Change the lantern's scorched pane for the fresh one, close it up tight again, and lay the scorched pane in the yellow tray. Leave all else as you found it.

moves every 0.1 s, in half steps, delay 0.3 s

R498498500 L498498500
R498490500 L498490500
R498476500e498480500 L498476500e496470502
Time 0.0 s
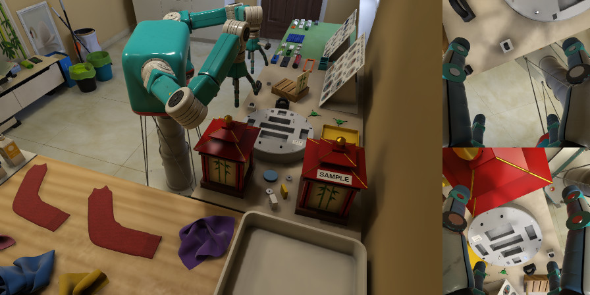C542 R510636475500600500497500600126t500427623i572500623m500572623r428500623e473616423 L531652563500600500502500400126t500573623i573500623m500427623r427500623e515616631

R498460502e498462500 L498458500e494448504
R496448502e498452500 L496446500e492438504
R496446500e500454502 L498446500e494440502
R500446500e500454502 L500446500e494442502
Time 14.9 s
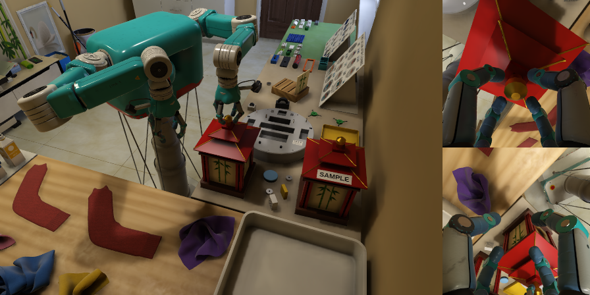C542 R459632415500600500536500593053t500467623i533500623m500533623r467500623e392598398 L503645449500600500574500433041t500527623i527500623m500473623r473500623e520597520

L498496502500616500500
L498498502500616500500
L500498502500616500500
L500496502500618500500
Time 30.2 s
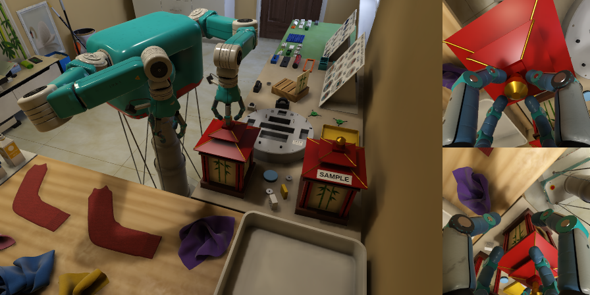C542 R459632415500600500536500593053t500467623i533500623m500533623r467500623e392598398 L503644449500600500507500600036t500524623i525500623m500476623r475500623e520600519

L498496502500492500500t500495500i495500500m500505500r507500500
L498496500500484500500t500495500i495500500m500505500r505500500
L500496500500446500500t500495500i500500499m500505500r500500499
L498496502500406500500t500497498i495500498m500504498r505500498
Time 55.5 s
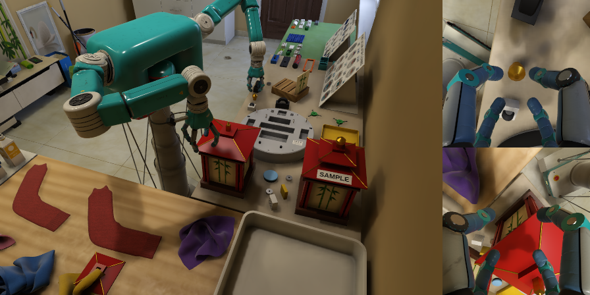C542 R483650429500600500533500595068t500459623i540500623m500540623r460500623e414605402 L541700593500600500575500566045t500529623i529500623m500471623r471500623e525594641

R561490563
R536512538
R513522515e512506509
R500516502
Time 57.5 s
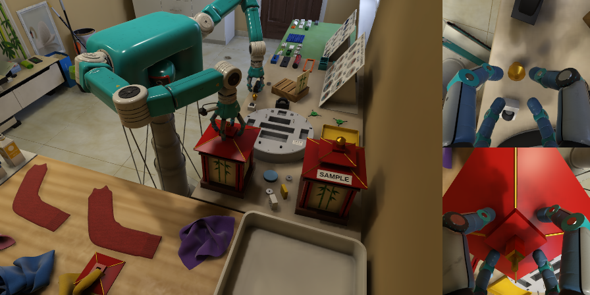C542 R502658449500600500534500594068t500459623i540500623m500540623r460500623e439609416 L541700593500600500575500566045t500529623i529500623m500471623r471500623e525594641

Rt500505500i495500500m500495500r505500500
Rt500505500i495500500m500495500r505500500
Ri495500500r505500500
Rt500504500i495500500m500495500r505500500
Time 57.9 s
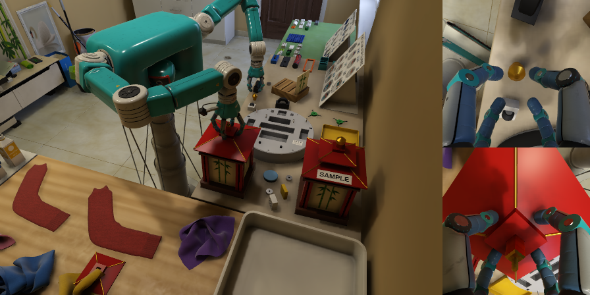C542 R502658449500600500534500594059t500464623i536500623m500536623r464500623e439609416 L541700593500600500575500566045t500529623i529500623m500471623r471500623e525594641

Rt500504500i495500500m500495500r499500500
Rt500499500i495500500m500501500r499500500
Rt500508497i488500496m500488496r513500496
Rt500517493i477500490m500476490r527500489
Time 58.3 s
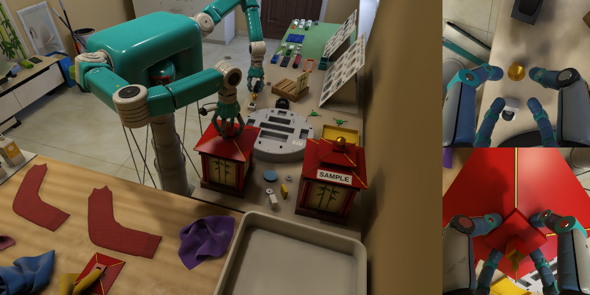C542 R503658449500600500534500594050t500469623i531500623m500532623r467500623e439609416 L541700593500600500575500566045t500529623i529500623m500471623r471500623e525594641

Rt500524490i469500484m500467484r535500483
Rt500522491
R500488502m500469485r533500484
R500472502
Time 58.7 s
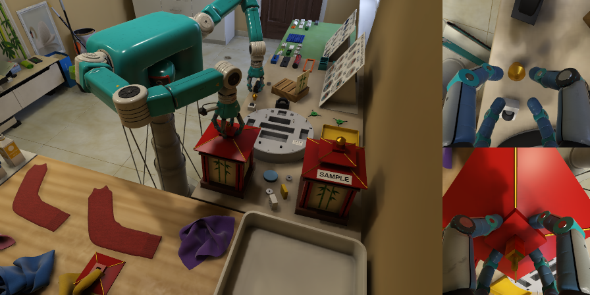C542 R502658449500600500534500594047t500470622i529500623m500530622r469500623e439609416 L541700593500600500575500566045t500529623i529500623m500471623r471500623e525594641

R498448502
R498428500
R498420500500502500500
R498418502
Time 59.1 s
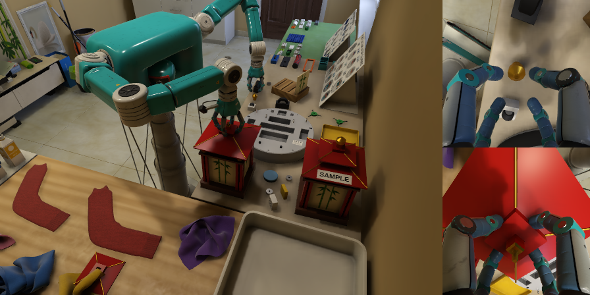C542 R503655449500600500534500594046t500471622i528500623m500530622r469500623e439608416 L541700593500600500575500566045t500529623i529500623m500471623r471500623e525594641

R490414495500514500500e492450504
R475408485500534500500e472434495
R446434469500546498500e443440473
R416484451500548498500e419476450
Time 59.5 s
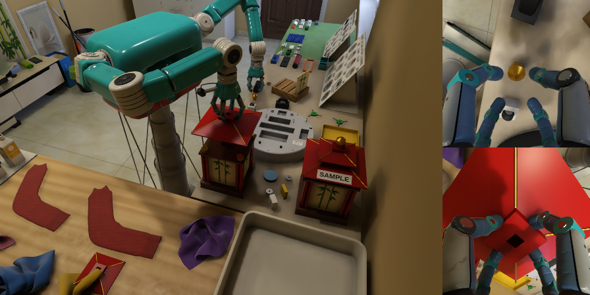C542 R502638449500600500536500593046t500471622i528500623m500530622r469500623e439600417 L541700593500600500575500566045t500529623i529500623m500471623r471500623e525594641

R399526439500548500500e397508436
R395544436502544500500e393520442
R395550438500542500500e385522450
R397554440500542500500e384522462
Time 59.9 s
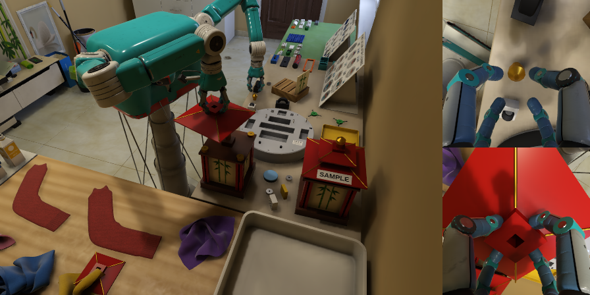C542 R489630441501600500565500576046t500471622i528500623m500530622r469500623e428590411 L541700593500600500575500566045t500529623i529500623m500471623r471500623e525594641

R403562445502544502500e389520474
R411570447502546502500e397530482
R418580452500546500500e406536491
R424592456500548500500
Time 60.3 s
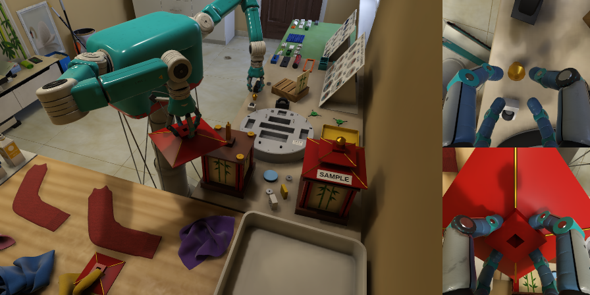C542 R466642427501600500586499551046t500471622i528500622m500530622r469500623e403594400 L541700593500600500575500566045t500529623i529500623m500471623r471500623e525594641

R434602462500548500500m499469485
R446608469500548500500m499469485
R459616476500548500500m499469485
R471620484500546500500m498469485
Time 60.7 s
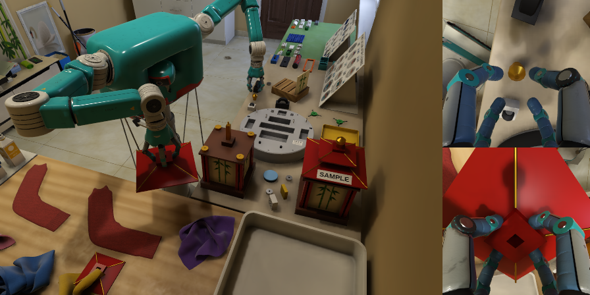C542 R449662417500600500599500517046t500471622i528500622m500530622r469500623e381601398 L540700593500600500575500566045t500529623i529500623m500471623r471500623e525594641

R482614491500542500500m498469485
R490602495500536500500m498469485e512550499
R496580500500524500500m498469485e512538499
R498554502500512500500m498469485
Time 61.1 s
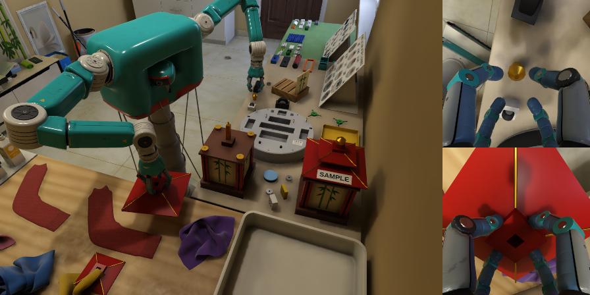C542 R440689413500600500598500482046t500471622i528500622m500530622r469500623e374611398 L541700593500600500575500566045t500529623i529500623m500471623r471500623e525594641

R498528502m498469485
Rm498469485
Rm498469485
Rm498469485
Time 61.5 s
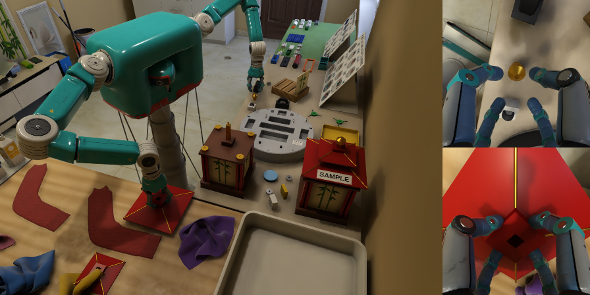C542 R440705412500600500594500466046t500471622i528500622m500530622r469500623e376620398 L541700593500600500575500566045t500529623i529500623m500471623r471500623e525594641

Rm498469485
Rm498469485
R500496500m498469485
R500500500m498469485
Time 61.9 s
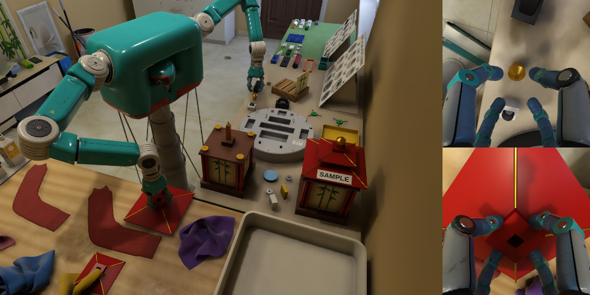C542 R440706412500600500594500467046t500471622i528500622m500530622r469500623e376621398 L541700593500600500575500566045t500529623i529500623m500471623r471500623e525594641

R500502502m498469485
R500504502m498469485
R500504500m497469485
R498506500m497469485
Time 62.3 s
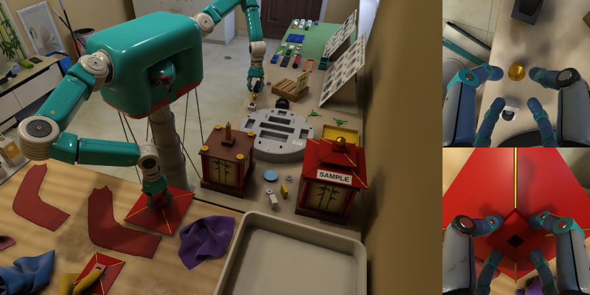C542 R440706412500600500594500467046t500471622i528500622m500530622r469500623e376621398 L541700593500600500575500566045t500529623i529500623m500471623r471500623e525594641

R498506502m497469485
R500504502m497469485r532500485
R500496500m497469485
Rm497469485 L500498500
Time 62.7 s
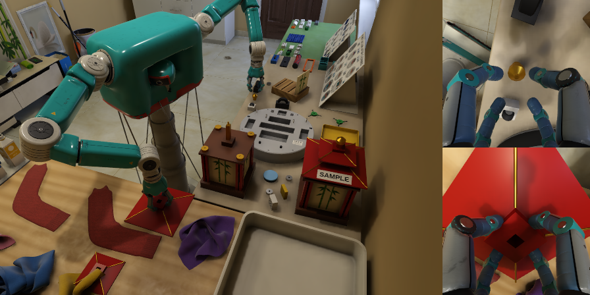C542 R440708412500600500594500467046t500471622i528500622m500530622r469500623e377622398 L541700593500600500575500566045t500529623i529500623m500471623r471500623e525594641

Rm497469485
Rm497469485
Rm497469485
Rm497469485
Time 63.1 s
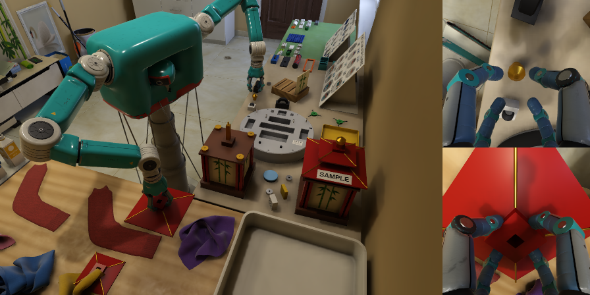C542 R440708412500600500594500467046t500471622i528500622m500530622r469500623e377623398 L541700593500600500575500566045t500529623i529500623m500471623r471500623e525594641

R500498502t500512496i482500494m498482494r519500494 L498496494500506500500t500498500i497500500m500503500r502500500
R500498502500496498500t500501500i498500500m500498500r502500500 L497492484500518500500t500493498i489500497m500511497r510500497
Rt500499500i501500500m500501500r499500500 L496486464500540500500t500498499i496500499m500504499r503500499
R498496502t500497500i502500500m500502500r498500500 L493478440500570500500t500501501i501500501m500499501r500500501
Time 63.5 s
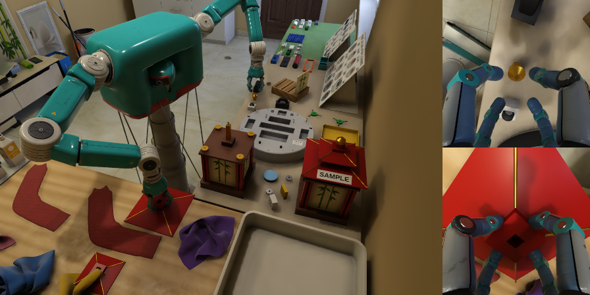C542 R440708412500600500594500467046t500471622i528500622m500530622r469500623e377623398 L541700593500600500575500566045t500529623i529500623m500471623r471500623e525594641

R498490500t500497500i503500500m500503500r497500500 L490474419500592500500r496500502
R500478500t500493500i509500500m500506500r494500500 L489470407500604500500i504500501m500496501
R500456500500508500500m500507500r494500500 L487468401500610500500
R500432502500528500500t500495500m500505500r496500500 L487468399500614498500e555540441
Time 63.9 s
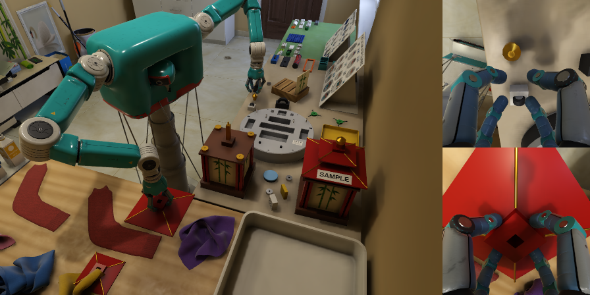C542 R440708412500600500595499468052t500468623i530500623m500533623r466500623e377622398 L539697582500600500595500531039t500527623i525500623m500475623r474500622e528597639

R508414506500552500500 L487468401500614498500e554536431
R521398513500574500500 L487468401500614500500e550532419
R539396526502588500500i501500500 L487468399500614500500e549528412
R558406537502594500500 L487468399500612500500e543520408
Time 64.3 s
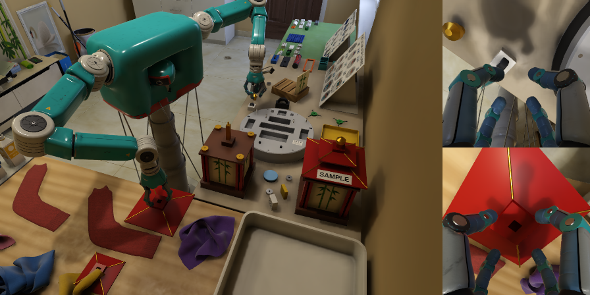C542 R440697412501600500589499455064t500462623i538500623m500539623r461500623e375618398 L537691561500600500587500451043t500528624i528500623m500472623r472500623e539606629

R572422548502592500500 L487468399500614500500e535516400
R583438555500588500500 L487468401500614500500e527510399
R589450561500582500500 L487468401500612500500e521502403
R591456563500580500500 L487468401500612500500e513496399
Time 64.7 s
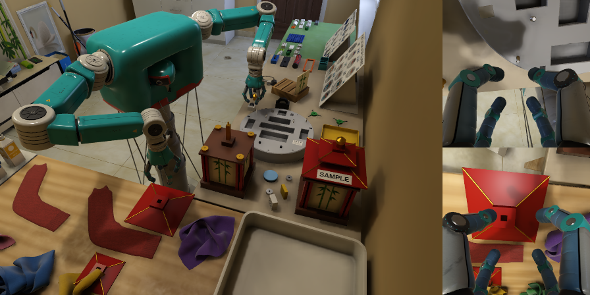C542 R450677419501600500544500410065t500461623i539500623m500539623r461500623e380611397 L534684539500600500520500402043t500528624i528500623m500472623r472500623e549612610

R585460559500576500500 L487468401500614500500
R575464552500566500500 L487468401500616500500
R558472541500552498500e569484524 L487466403498614500500
R537480528500536498500e541488516 L487466401498612500500
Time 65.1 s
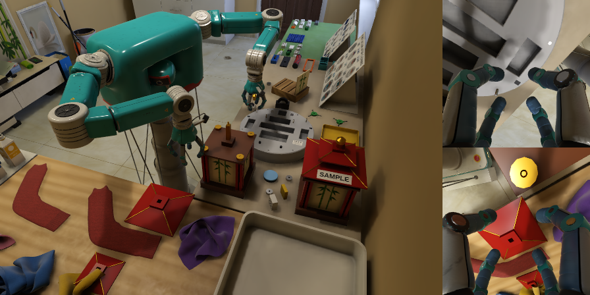C542 R470667431500600500484500401065t500461623i539500623m500539623r461500623e403611398 L531678517500600501439500420043t500528624i528500623m500472623r472500623e554613588

R519488515500520498500e520494509 L485468401500612500500
R508492504e510500505 L485466401500614500500
Re500502500 L487468401498614500500
L487470401498616500500
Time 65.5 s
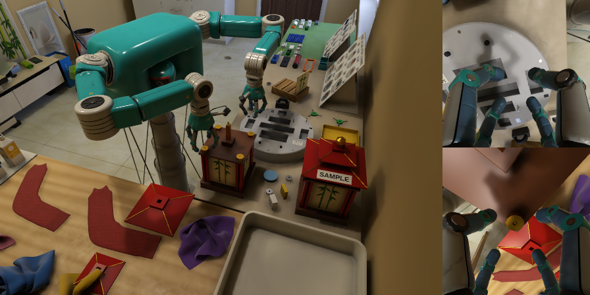C542 R481662439500600500451500413065t500461623i539500623m500539623r461500623e418609403 L529672495500600500400500493043t500528624i528500623m500472623r472500623e552613566

L487468403498612498500
L487470411500604498500
R498498502 L490476427500584500500
L493482452498560500500
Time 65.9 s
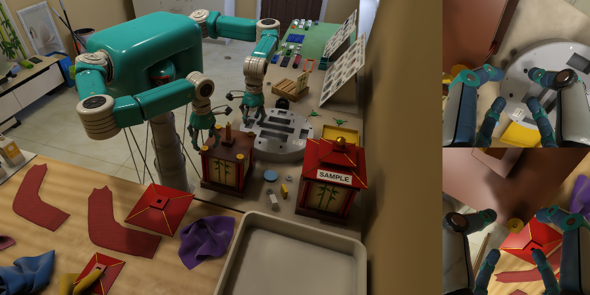C542 R482661439500600500450500413065t500461623i539500623m500539623r461500623e419609404 L526666473499600500430499571043t500528624i528500623m500472623r472500623e545610546

L497488474498534498500
hold
hold
L498498502500500500500
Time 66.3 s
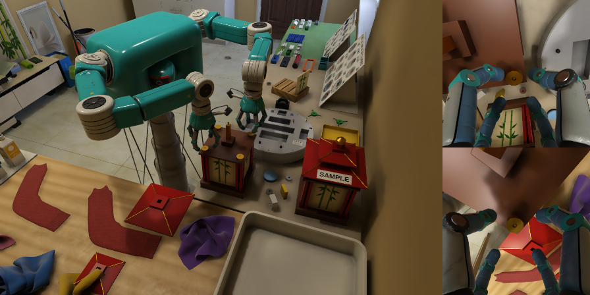C542 R482661439500600500450500413065t500461623i539500623m500539623r461500623e419609403 L524662459499600500477500597043t500528624i528500623m500472623r472500623e535608532

hold
hold
R496504502500504500500t500507500i493500500m500493500r508500500 L500504502500504500500
R496512502500508500500t500503500i497500500m500497500r503500500 L500514502500510500500
R496526502500510500500t500509498i486500497m500486497r514500497 L500528502500512500500
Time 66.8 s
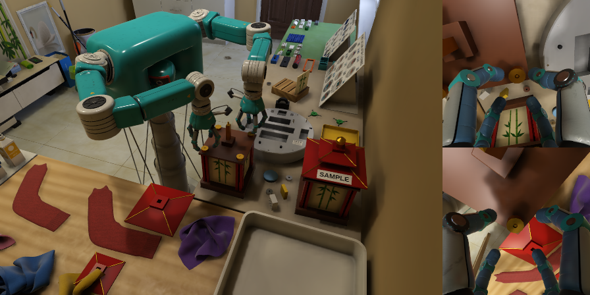C542 R482661439500600500450500413065t500461623i539500623m500539623r461500623e419609403 L524661459500600500480500598043t500528624i528500623m500472623r472500623e534608530

R496534502500510500500t500504500i495500500m500495500r505500500 L500536502500512500500
R496530502500506500500i496500500m500496500r504500500 L498532502
R498520502t500502501i498500501m500498501r502500501 L498520502
Rt500500501i499500500m500499500r501500500 L498508502
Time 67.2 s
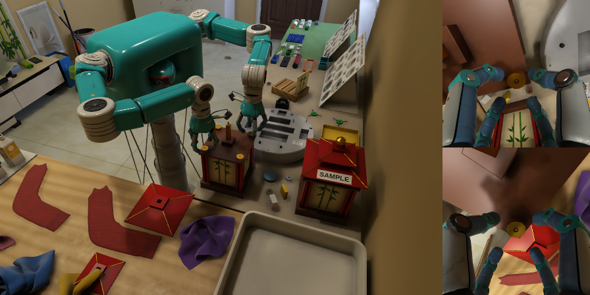C542 R481666439500600500445500416050t500468622i531500622m500531622r469500622e419611403 L524666459500600500487500599043t500528624i528500623m500472623r472500623e534610530

Rt500509497i486500495m500486495r515500495
Rt500518493i474500489m500474489r526500489
Rt500522490i470500484m500470484r530500484
R498498502t500497503i508500504m500505504r495500504 Lt500495500i496500500m500504500r504500500
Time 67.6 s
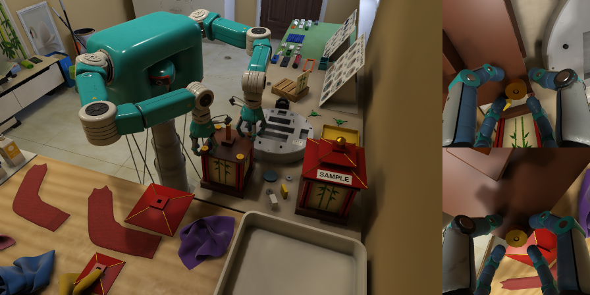C542 R481670439500600500444500417045t500470623i529500623m500529623r471500623e419613403 L524670459500600500489500599043t500528624i528500623m500472623r472500623e534613531

R498496502500498500500t500495503i502500503m500505504r497500503 Lt500487500i488500500m500512500r512500500
R498498502500494500500t500503499i490500497m500493498r509500497 Lt500487500i488500500r512500500
R498498500500492500500t500517492i475500487m500477487r523500487 L498498502498498500500t500494500i488500500m500512500r511500500
R498498502500484500500t500519491i474500485m500475485r525500485 L498498502498494500500t500497500i494500500m500506500
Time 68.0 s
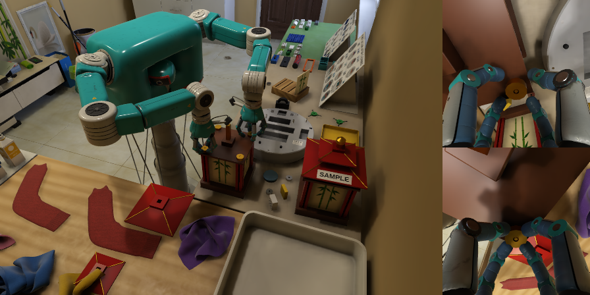C542 R481670439500600500444500417023t500480620i519500620m500516619r483500620e419613403 L524670459500600500489500599039t500526624i527500623m500474623r474500623e534613531

R498496502500502500500t500515493m500479487r523500486 L498498500500502500500t500496498i497500498m500502498r503500498
Ri476500485r522500486 L500498500502504500500t500493497i495500497m500504497r505500497
Rt500514492 Lt500494497
hold
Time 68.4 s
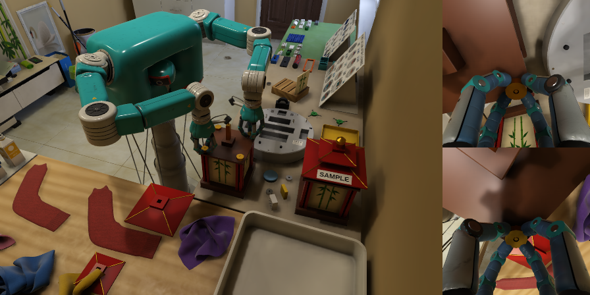C542 R481670439500600500450500413018t500482620i517500620m500514619r486500620e419614403 L524670459500600499487500599021t500518624i517500624m500483624r483500624e534613531

hold
R498496502500498500500 Lt500489495i486500493m500513494r513500494
R498496502500494500500 Lt500481490i475500485m500524486r524500486
R498496502500492500500 L498496500500498500500t500476485i469500478m500529480r529500479
R498496502500484500500 L498496500498494500500i470500479
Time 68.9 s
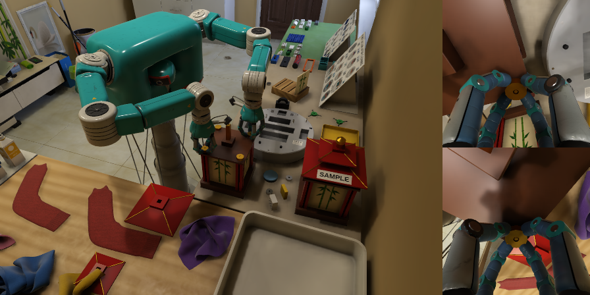C542 R481670439500600500446500416018t500482620i517500620m500514619r486500620e419614403 L524670459499600501489499599020t500517624i517500623m500483623r484500623e534613531

R498496502498446500500 L498496500498492498500r528500480
R498496502498408500500 L498496500498484498500t500478486m500528481
R498496502500388502500 L496496500500446500500
R498496504500384502500 L496496500498406500500
